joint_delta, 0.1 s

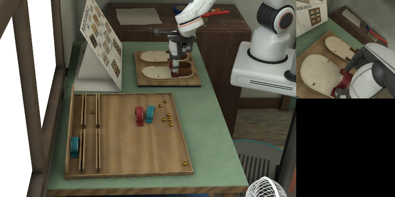R joints -46 14 125 -59 76 117, 423 185 64, 0 -2 -100, 37 -93 1, 31, tips 22 31 176, 21 104 178, 9 64 92, -14 59 82, -31 59 74. Torso joints 533. Base. Camera 86 1765 923, 23 -81 -54, -96 -29 4

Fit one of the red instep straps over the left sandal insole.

R500502501500497503485t500506499i501494499m500500500r500500500l501499500
